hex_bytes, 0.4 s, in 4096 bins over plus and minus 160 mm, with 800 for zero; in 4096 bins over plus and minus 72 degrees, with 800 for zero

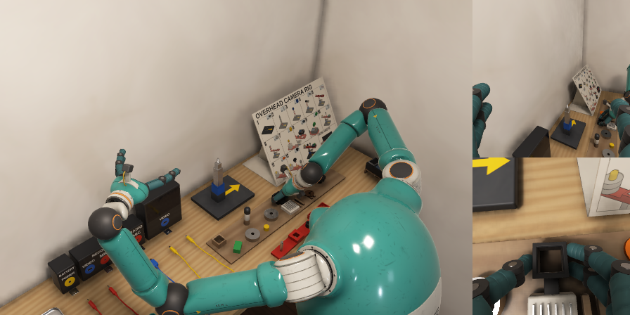R 186 1266 1364, -36 84 41, 74 -1 67, 33, tips 0 -26 146, 12 24 147, -12 24 147. L -210 825 1001, 26 7 96, 96 11 -27, 126, tips 0 75 145, 12 -74 147, -12 -74 147. Base. Camera 1297, 1 62 78, 100 -2 0

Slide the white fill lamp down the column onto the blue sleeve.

8B08016FC8247FC7CBE088008A77BB80076E7C680076C7C5800800800800800800000800800800800800800800800800800800800
